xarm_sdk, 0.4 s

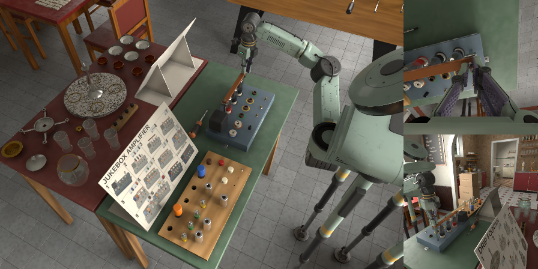R 678 -345 165, 0 1 -100, -23 -97 -1, 8. Base. Camera 303 780 1189, 29 -53 -79, -89 -46 -2
arm.set_servo_cartesian([677.7, -345.3, 165.3, -179.7, -0.1, -13.6])
arm.set_gripper_position(54)
base.move(0.0, 0.0, 0.0)

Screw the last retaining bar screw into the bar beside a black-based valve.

arm.set_servo_cartesian([676.3, -344.0, 164.7, -179.7, -0.1, -13.6])
arm.set_gripper_position(0)
base.move(0.1, 0.0, 0.0)
